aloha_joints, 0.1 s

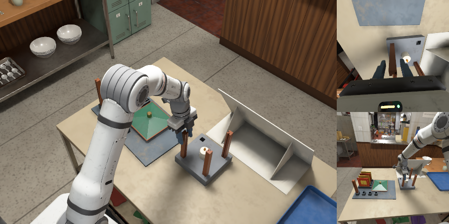R joints -6 33 105 -17 46 117, 575 11 170, -3 -21 -98, 99 -15 0, 40. Torso joints 557. Base. Camera -85 -384 1207, 53 38 -76, 59 -81 1
[-0.110, 0.583, 1.835, -0.288, 0.803, 2.042, 0.37, 0.557, 0.000, 0.000, 0.000]

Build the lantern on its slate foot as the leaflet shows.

[-0.109, 0.575, 1.835, -0.286, 0.809, 2.038, 0.37, 0.557, 0.000, 0.000, 0.000]
